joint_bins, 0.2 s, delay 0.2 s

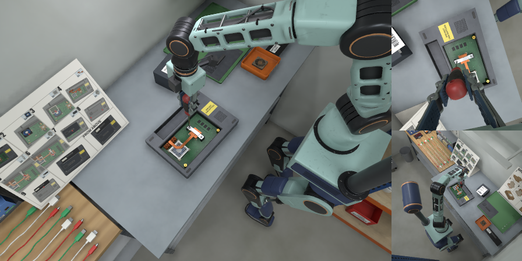R joints -51 25 -28 94 12 64 119, 465 241 191, 0 -1 -100, -99 17 0, 31. Torso joints 355. Base. Camera 177 574 884, 27 -36 -89, -79 -61 0

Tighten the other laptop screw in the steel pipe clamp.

142 126 146 129 121 127 46 0 128 128 128 128
